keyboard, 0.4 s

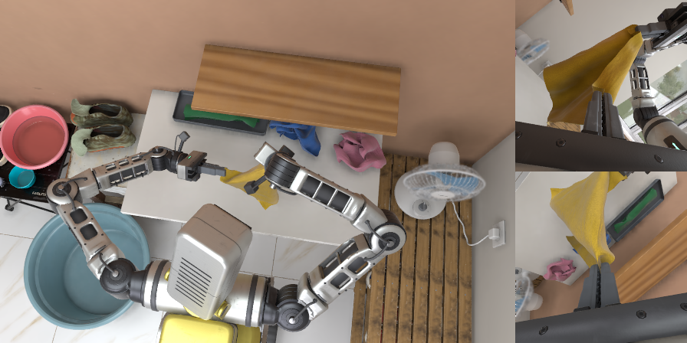R 23 1120 429, -5 88 47, -78 -33 53, 3. L -129 1270 447, 95 -15 -26, -29 -67 -68, 2. Base. Camera 2320, -2 94 33, 100 2 0

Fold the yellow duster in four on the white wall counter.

R> a1 f28 s8 k5 e11 j6 z2 L> a25 r6 s2 i11 e1 j8 z2
